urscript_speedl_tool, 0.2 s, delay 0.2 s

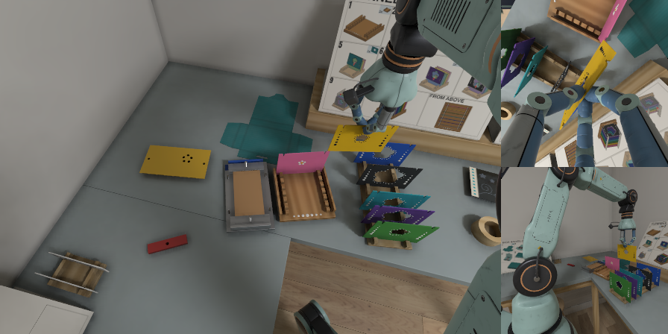R 244 426 389, 1 100 1, 2 -1 100, 0, tips 0 -9 147, 6 5 146, -7 5 146. Base. Camera 638, 0 83 56, 100 0 0

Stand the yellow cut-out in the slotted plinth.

speedl(in_tool([0.189, -0.011, 0.094, 0.02, 0.01, -0.17]), a=5)
rq_move(255)
set_thumb([0.000, 0.000, 0.000])
set_index([0.000, 0.000, 0.000])
set_middle([0.000, 0.000, 0.000])
set_base([0.000, 0.000, 0.00])
